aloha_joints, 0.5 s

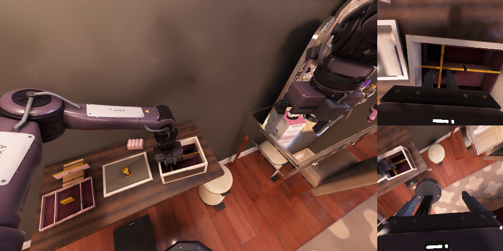R joints -11 133 40 123 -80 44 147, 403 -242 1252, 3 -2 -100, 1 -100 2, 110. L joints 90 20 -116 89 -64 -1 -5, 494 93 899, 0 -1 -100, 28 -96 1, 26. Torso joints 824. Base. Head 0 47. Camera 161 19 1534, 66 -1 -75, 0 -100 1
[1.569, 0.358, -2.020, 1.554, -1.116, -0.014, -0.088, 0.23, -0.199, 2.313, 0.692, 2.148, -1.391, 0.766, 2.562, 1.00, 0.824, 0.000, 0.000, 0.000, -0.001, 0.828]

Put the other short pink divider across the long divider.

[1.674, 0.402, -1.948, 1.654, -1.224, 0.047, -0.040, 0.23, -0.199, 2.313, 0.694, 2.150, -1.391, 0.767, 2.564, 1.00, 0.824, 0.000, 0.000, 0.000, -0.001, 0.828]
